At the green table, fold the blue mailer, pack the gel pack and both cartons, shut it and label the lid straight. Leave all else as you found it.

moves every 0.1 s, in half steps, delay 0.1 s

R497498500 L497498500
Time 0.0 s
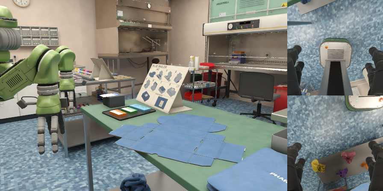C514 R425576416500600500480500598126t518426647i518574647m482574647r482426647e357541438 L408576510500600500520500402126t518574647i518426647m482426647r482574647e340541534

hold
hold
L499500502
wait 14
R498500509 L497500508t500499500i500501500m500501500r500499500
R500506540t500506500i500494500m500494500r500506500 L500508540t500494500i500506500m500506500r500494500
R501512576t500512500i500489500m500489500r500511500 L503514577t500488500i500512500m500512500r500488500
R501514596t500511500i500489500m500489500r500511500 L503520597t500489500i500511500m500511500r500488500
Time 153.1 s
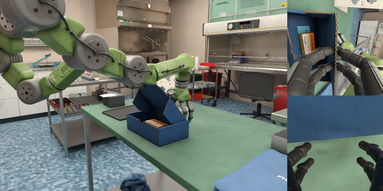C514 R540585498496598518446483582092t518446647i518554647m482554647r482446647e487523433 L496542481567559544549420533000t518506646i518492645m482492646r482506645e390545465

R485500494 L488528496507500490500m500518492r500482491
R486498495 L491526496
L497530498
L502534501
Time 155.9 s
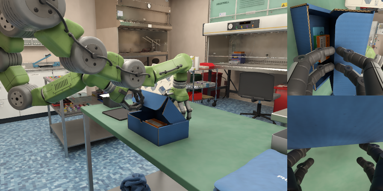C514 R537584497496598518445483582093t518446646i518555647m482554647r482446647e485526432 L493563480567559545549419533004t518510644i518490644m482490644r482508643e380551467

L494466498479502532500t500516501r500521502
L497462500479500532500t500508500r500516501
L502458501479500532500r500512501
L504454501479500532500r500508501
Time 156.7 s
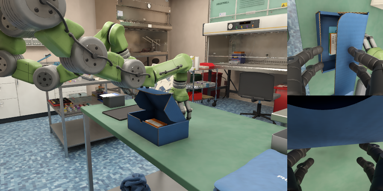C514 R537585497496598518446483582093t518446647i518555647m482554647r482446647e485526432 L493547481532592521577462550047t518532646i518469647m482469646r482538647e408530467

L555460536482500527500t500501500i500497500m500497500r500496500
L562484544484500525500i500493501m500493501
L554506538486500519500
Re502500501 L526526519489500514500e544474521
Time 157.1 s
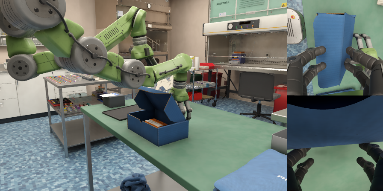C514 R537585497496598518446483582093t518446647i518555647m482554647r482446647e485526432 L503538487512599509583485554041t518530646i518472646m482472646r482530646e427510472

L498538499493500510500e513496510
L486542492496500505500e499514502
L486540492
L489538494502500497500
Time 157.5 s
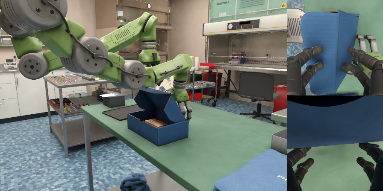C514 R537585497496598518446483582092t518446647i518554647m482554647r482446647e484526432 L506545489504600502584496555046t518531646i518469646m482469646r482531646e432508475

L490538493506500492500
Rt500500499 L489540492512500484500
L484542491515500476500
L481542488519500472500
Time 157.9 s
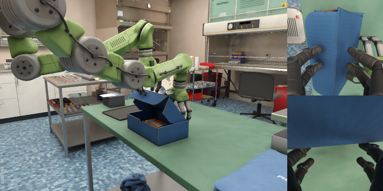C514 R537585497496598518446483582092t518446647i518554647m482554647r482446647e485526432 L504552488510599506583488554047t518531646i518468646m482467646r482531646e427517473

L480542487520500470500
L480542487521500468500
Rt500499501 L483536490519500472500
L491522496512500484500m500502500
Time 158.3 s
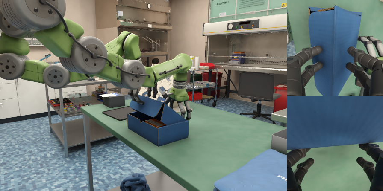C514 R537585497496598518446483582092t518446646i518554647m482554647r482446647e485526432 L501560486530593519578464551048t518531646i518467646m482467646r482531646e412533469

L498510499i500502500
hold
Lm500503500
Rt501501500 Lm500503501
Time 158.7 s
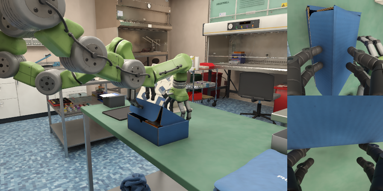C514 R537585497496598518446483582093t518445647i518554647m482554647r482446647e485526432 L500563485536590523576457549048t518531646i518467646m482467646r482531646e406537467

L500502500501500498500
L499514502506500492500i500503500
L495530504512500484500m500504500
Rt500501499 L492538501516500479500
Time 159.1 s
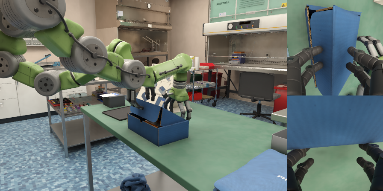C514 R537585497496598518446483582093t519445647i518554647m482554647r482446647e485526432 L500563485538589524575455549047t518531646i518468646m482467647r482531646e405538467

L491538498515500476500
L489536494515500476500
L486534492515500476500
L489524494513500482500
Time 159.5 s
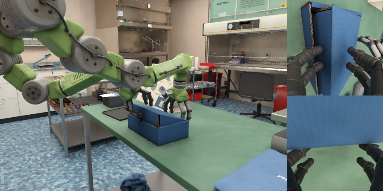C514 R538585497496598518446483582092t519447646i518554647m482554647r482446647e485526432 L498571484552578534566438543046t518531646i518469646m482469647r482531646e394546466

Rt499500500 Li500501501
Rt499499500 Li500500501
hold
Lm500501500
Rt500500501 L496500499495500506500i500499500
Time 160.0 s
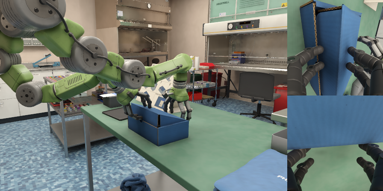C514 R537585497496598518446483582092t518446646i518554647m482554647r482446647e485526432 L497573484557574536562433540046t518531646i518469647m482469647r482531646e388548466

Ri500501500 L492498497488502519500
L489506494486502522500
Rt501501500i500499500m500499500 L486520492487502520500m500500501
R513470492492500494500t501505500i500495500m500495500r500504500 L486530492491502516500m500499500
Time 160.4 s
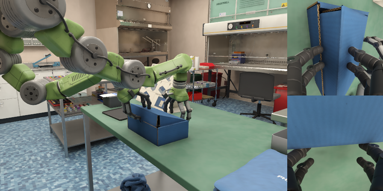C514 R537585497496598518446483582092t518446647i518554647m482554647r482446647e485526432 L496574483548583530570444544048t518533646i518469647m482470647r482533647e392546466

R532432484481500486500 L489536492493500510500t500499500m500498500
R534422478478490483500i500495500m500495500r500504500 L492536494496500505500t500498500
R522446471483476490500i500495500m500495500r500504500 L492530497r500497500
R510470467489466494500t500501500i500495500m500495500r500504500 L494520498r500496500
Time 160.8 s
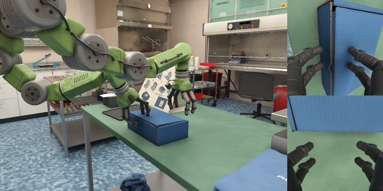C514 R543573494504600506441497581083t519451647i518549647m482549646r482450647e486520435 L494581482543587526574450546048t518533647i518469647m482468647r482534647e392546466

R504484465494462498500t500502500i500495500m500495500r500504500e500496487 L497508498i500502500m500502500r500498500e500504500
R500490467496462499500t500503500i500495500m500495500r500504500 L489480494505500494500t500500501i500508499m500507499r500499499e486506499
R497492470497462500500t500504500i500495500m500495500r500505500 L477450490510500483500t500501500i500513499m500513499
R494494471497462500500i500495500m500495500 L479440502516500475500t500499500i500506500m500506500r500498500
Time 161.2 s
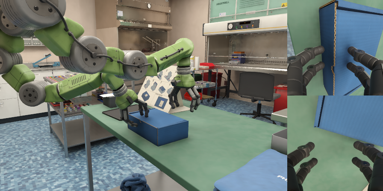C514 R544570487504600503421501561074t519453647i518543647m482543646r482454647e486519432 L492580481546585528572447544043t518532647i518473647m482472647r482533646e390548466

R494492471499462502500t500503500i500495500m500495500r500505500 L492446524519498472500t500491498i500507498m500507498r500489499
R496494469497462500500t500503500i500495500m500495500r500505500 L515464554520496470500t500496500i500502500m500502500r500498500
R498496469497462500500t500504500i500495500m500495500r500505500 L537482578521496468500t500493500i500504500m500504500r500495500
R499496472499462502500t500505500i500495500m500495500r500505500 L549492589523496470500t500491501i500502501r500492501
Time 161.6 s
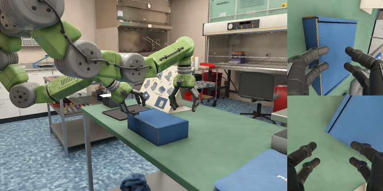C514 R543569481503600503407502537064t519457647i518538647m482537647r482460647e485521429 L493570489561569539558427537030t518527646i518480646m482479646r482528646e381549467

R500496470499462502500t500505500i500495500m500495500r500505500 L551494593523496470500t500495500r500490500
R497494470497462500500t500505500i500495500m500495500r500505500 L551494593521496468500t500495500r500495500
R494494471497462500500t500505500i500495500m500495500r500505500 L549494591521496468500i500503499m500501500r500498499
R494492471497462500500t500505500i500495500m500495500r500505500 L548494593524496468500t500493498i500510497m500508498r500492498
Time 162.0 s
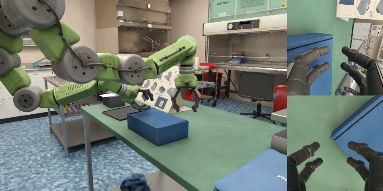C514 R543568475501600503400501509053t519463647i518532647m482531647r482466647e485521425 L505569509573547550539412526021t518519647i518482647m482482646r482520646e383553467

R497494470497462500500t500506500i500495500m500495500r500505500 L549494594524496468500t500499500i500499500m500500501r500499500
R497494470497462500500t500506500i500495500m500495500r500506500e498490486 L549494594521496468500i500497501r500500501
R497496470497462500500t500506500i500495500m500495500r500506500e495488484 L545494596521496468500e530512513
R497494470499462502500t500506500i500495500m500495500r500506500 L530496600520496473500e548512529
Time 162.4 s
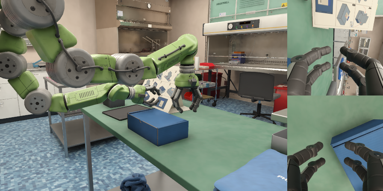C514 R543567469501600501402501481040t519470647i518526647m482525647r482472647e483521421 L516567529579522557518402512017t518517646i518484646m482483647r482518646e391557469

R497492470499462502500t500506500i500495500m500495500r500506500 L512496604518496476500t500501500
R497492470497462500500t500506500i500495500m500495500r500506500 L485496601513496482500
R496492472497464500500t500506500i500495500m500495500r500506500 L459494594508496489500
R494496478497474500500t500506500i500495500m500495500r500506500 L437496588505494494500
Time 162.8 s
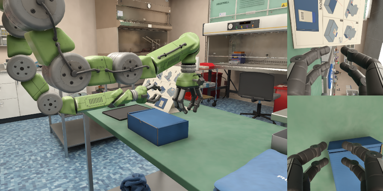C514 R543566463500600500411500454026t519478647i518520647m482520647r482479647e482520418 L517566551579503561502400501019t518518647i518483647m482482647r482518647e399560475

Rt500506500i500495500m500495500r500506500 L426496582
R498498496500498500500t500506500i500495500m500495500r500506500 L421498579500496500500
Rt500506500i500495500m500495500r500506500 L421496576500494500500
Rt500506500i500495500m500495500r500506500 L423496577
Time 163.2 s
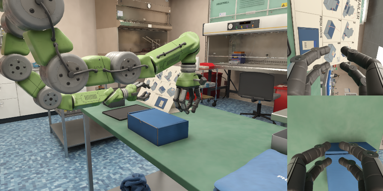C514 R542566461500600500415500447013t519486647i518514647m482514647r482486647e481519416 L502566568578501563501400500019t518518647i518483647m482482647r482518647e396555478

R498500499t500506500i500495500m500495500r500506500 L424496578500496500500
Rt500506500i500495500m500495500r500506500 L423496577500496500500
Rt500505500i500495500m500495500r500506500 L422498574500494500500
Ri500495500m500495500 L418496566500494500500
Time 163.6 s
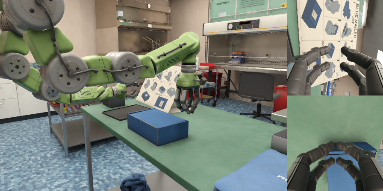C514 R542566461500600500415500447001t519492647i518509647m482509647r482492647e481519416 L488566583576501565501400500019t518518647i518483647m482482647r482518647e394548482

Rt500506497i500492497m500493497r500508496 L410498557500494500500
Rt500509496i500489495m500489495r500512494 L402498541499494502500
Rt500504498i500495497m500495497r500506497 L398500523498494503500
Rt500505498i500494497m500494497r500507497 L395498504496494505500
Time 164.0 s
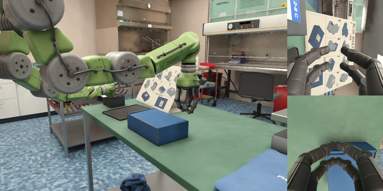C514 R542566461500600500415500447000t519495647i518507647m482506647r482495647e481519416 L466566597573502568501400501019t518518647i518483647m482482647r482518647e391545485

L393500490498492506500
Rt500504498r500506497 L393500483498492506500
L394500481496494505500
Ri500494498m500494498 L394500481496494505500
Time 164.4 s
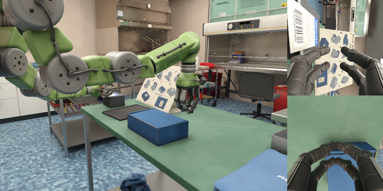C514 R542566461500600500415500447000t519495647i518507647m482507647r482495647e481519416 L446567596570506571505400503019t518518647i518483647m482482647r482518647e385542478

Rt500503498 L396500482498494506500e489484472
Rm500495498 L425500487499496504500
Rr500505497 L468498493
Ri500495498 L494500498500498500500
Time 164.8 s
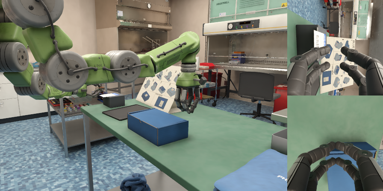C514 R542566461500600500415500447000t519495646i518507647m482507647r482495647e481518416 L425567592567511573509401506019t518518647i518483647m482482647r482518647e383539472

Rr500505498
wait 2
Ri500496498m500496498
L500496497
L501496496
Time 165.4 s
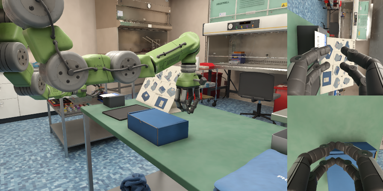C514 R542566461500600500415500447000t519494646i518507647m482507647r482494647e481519416 L425567592567511574509401506019t518518647i518483647m482482647r482518647e383539472

Rt500503499
R500498497
Rr500505498
Rt500503498
L498504499
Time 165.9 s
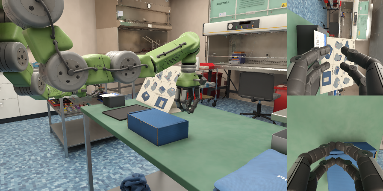C514 R542566461500600500415500447000t519494647i518507647m482507646r482494647e481519416 L425567592567510574509401506019t518518647i518483647m482482647r482518647e383539472

Ri500496498m500496498r500504498 L497526508504500495500
L496548519507500490500
L496560525508500489500
Rt500502499 L499556524507500490500t500497500i500503500m500503500r500497500
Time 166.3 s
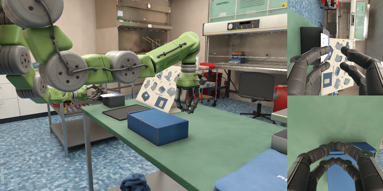C514 R542566461500600500415500447000t519494646i518507646m482507646r482494647e481519416 L425574595567505574505400503019t518518647i518483647m482482647r482518647e383543475

Rr500504498 L506538522503498492500t500497499i500504499m500505498r500496499
L516520519t500494498i500510497m500511496r500490497
L522506514t500499499i500502499m500503499r500498499
L523502510t500496499i500505498m500505498r500494498
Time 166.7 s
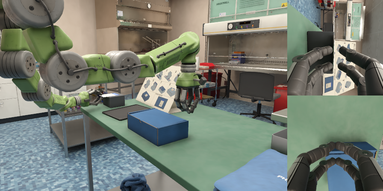C514 R542566461500600500415500447000t519494646i518507646m482507646r482494646e481519416 L427582600567500574500400501008t518513645i518489645m482489645r482512645e383548483

Rm500497498 L523500510t500501502i500496502m500496502r500503502
L519498512t500500501i500502500m500501500r500498500
L511498508t500502501i500496502m500496502r500504502
Lm500497501
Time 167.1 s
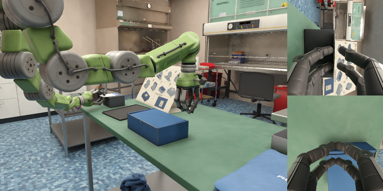C514 R542566461500600500415500447000t519494646i518507646m482507646r482494646e481519416 L432582602567500574500400501009t518513646i518488646m482489645r482512646e384548486

hold
Lt500497500i500503500m500502500r500497500
Lt500495500i500505500m500504500r500495500
Li500505500r500495500
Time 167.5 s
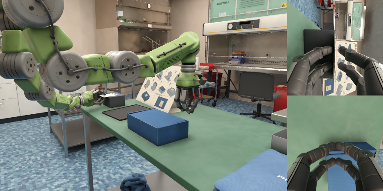C514 R542566461500600500415500447000t519494646i518507646m482507646r482494646e481519416 L432582603567501574500400501009t518513646i518487647m482487646r482513647e384548487

L500498497t500495500i500505500m500504500r500495500
Lt500496500i500505500m500504500r500495500
Ri500497498 Lt500496500i500505500m500504500r500495500
Lt500500501m500504500
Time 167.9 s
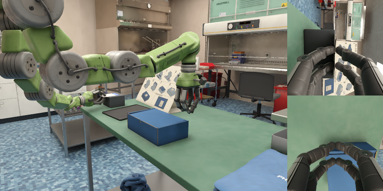C514 R542566461500600500415500447000t519494646i518507646m482507646r482494646e481519416 L432582603567501574500400501000t518507647i518493647m482492646r482507647e384548486

Lt500497499i500505498m500503499r500495498
Lt500493496i500511494m500509495r500489494
Lt500488494i500516491m500514492r500483491
Lt500489494i500516491m500515492
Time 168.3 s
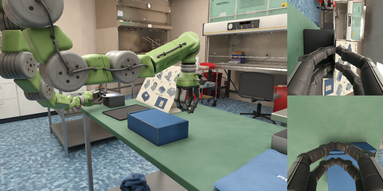C514 R542566461500600500415500447000t519494646i518507646m482507646r482494646e481519416 L432582603567501574500400501000t518506646i518494647m482494646r482506647e384548487

L496498495m500514493
L490492490
L484482488
L479460484
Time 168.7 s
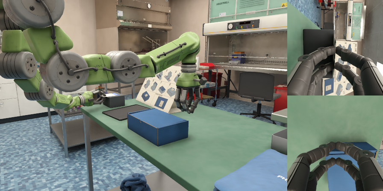C514 R543566461500600500415500447000t519494646i518507646m482507646r482494646e481519416 L431581603567501574500400501000t518506646i518495646m482494646r482505646e384548486

L488440486
L506434489
R500500497 L529440492
Rr500503498 L565462493
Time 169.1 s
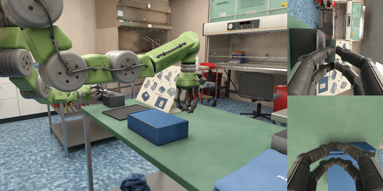C514 R542565461500600500415500447000t519494646i518507646m482507646r482494646e481519416 L430571600567501575500400501000t518506646i518495646m482494646r482505646e384545481

L594484495501502498500
L608494496
L609498494
L609496491
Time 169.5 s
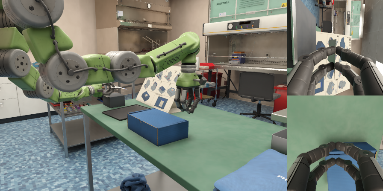C514 R542566461500600500415500447000t519494646i518507646m482507646r482494646e481519416 L451566599567500574500400500000t518506646i518495646m482494646r482505646e387545481

L609494484
L606494472
L598498456
L589498437
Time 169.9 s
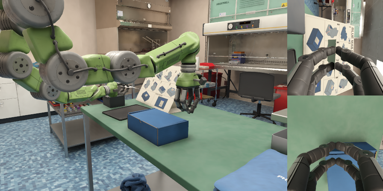C514 R542566461500600500415500447000t519494646i518507646m482507646r482494646e481519416 L471566596567500574500400500000t518506646i518495646m482494646r482505646e392548484

L577498423
Ri500496499 L567498413502502501500
L562498407
L561498405500502500500
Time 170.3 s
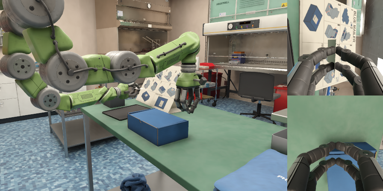C514 R542566461500600500415500447000t519494646i518507646m482507646r482494646e481519416 L490566579567500574501400500000t518506646i518495646m482494646r482505646e394557478

L559498407
L558500406
L559498404
L558498406
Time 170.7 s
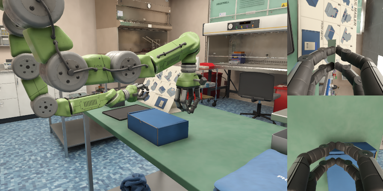C514 R542566461500600500415500447000t519494646i518507646m482507646r482494646e481519416 L501566561568500574500400500000t518506646i518495646m482494646r482505646e393562473

L558498406
L558502406
L556500405i500514493
L545498399499502502500
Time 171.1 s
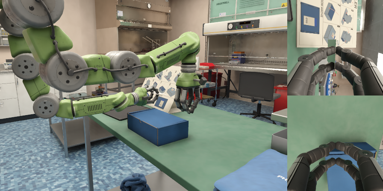C514 R542566461500600500415500447000t519494646i518507646m482507646r482494646e481519416 L515566538568500574500400500000t518506646i518495646m482494646r482505646e398562471

L531494396498502503500
L511492391496500505500
L494490391496500505500
L477488393498502506500
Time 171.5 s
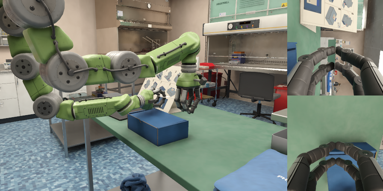C514 R542566461500600500415500447000t519494646i518507646m482507646r482494646e481519416 L521565516568503574503400502000t518506646i518495646m482494646r482505646e401561468

L467488398497502508500
L461488398494500508500
L459488397494500508500
L458488399495500506500
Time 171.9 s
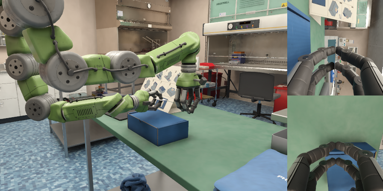C514 R542566461500600500415500447000t519494646i518507646m482507646r482494646e481519416 L514563493568509573508400505000t518506646i518495646m482494646r482505646e396562464

L463488410495500506500
L476492445
hold
hold
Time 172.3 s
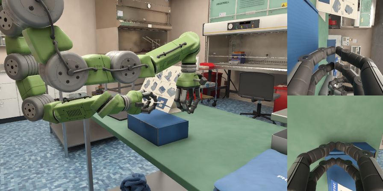C514 R542566460500600500415500447000t519494646i518507646m482507646r482494646e481519416 L507561478568514572512401508000t518506646i518495646m482494646r482505646e394562462

hold
hold
hold
hold
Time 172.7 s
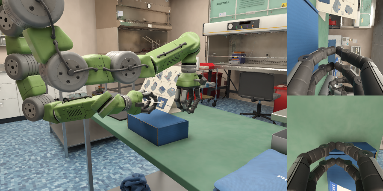C514 R542566461500600500415500447000t519494646i518507646m482507646r482494646e481519416 L508561478567514572512401508000t518506646i518495646m482494646r482505646e394562462

hold
L497502500
L492512497495500504500
L489522494491498506500
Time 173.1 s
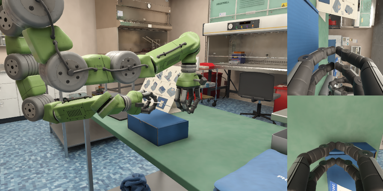C514 R542566460500600500415500447000t519494646i518507646m482507646r482494646e481519416 L508561478567514572512401508000t518506646i518495646m482494646r482505646e394562462

L491528496492498507500
R495498504 L495530496494500508500
R481504528499500502500 L498526499494500508500
R467510555498500503500 L499520502493500510500
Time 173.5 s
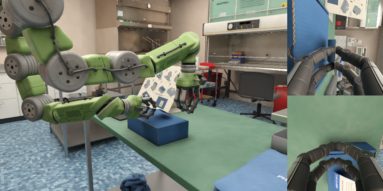C514 R542566461500600500415500447000t519494646i518507646m482507646r482494646e481519416 L506568477566522572518403514000t518506646i518495646m482494646r482505646e394562462

R460514567496500505500 L499518502493500510500
R459514569496500505500 L499514502493500510500
R459514569496500505500 L497508500
R463512562496500505500
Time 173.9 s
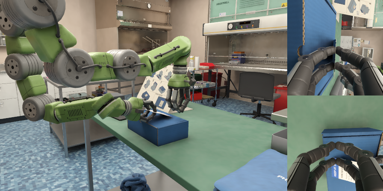C514 R534569476496600497415495447000t519494646i518507646m482507646r482494646e481518424 L506572478564530571524405518000t518506646i518495646m482494646r482505646e395562462

R476506539
hold
R496498499503500500500
Ri500497499
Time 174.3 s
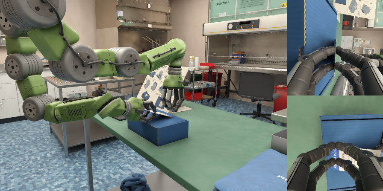C514 R530570483494600495415492448000t519494646i518507646m482507646r482494646e480516430 L506572478564530571524405519000t518506646i518495646m482494646r482505646e395562462

hold
hold
R498498499
R490504507
R472514524502500497500
